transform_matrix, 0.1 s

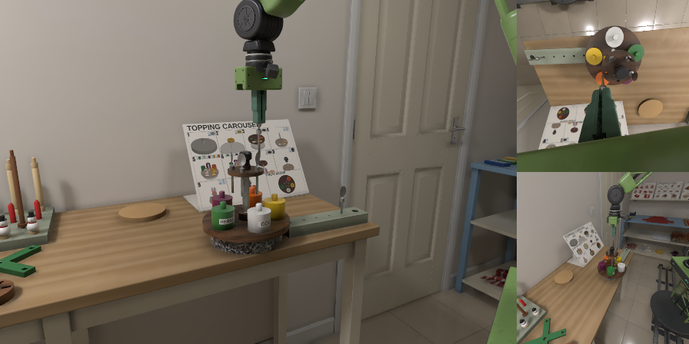R 715 15 290, 0 0 -100, 22 98 0, 3. Base. Camera 154 669 376, 64 -74 -23, -76 -65 0
matrix: -0.976 0.218 0.000 0.715 0.218 0.976 -0.004 0.015 -0.001 -0.004 -1.000 0.290; gripper: 0.003
base: 0.000 0.000 0.000

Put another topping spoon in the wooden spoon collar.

matrix: -0.991 0.132 0.001 0.720 0.132 0.991 -0.004 0.023 -0.001 -0.004 -1.000 0.280; gripper: 0.000
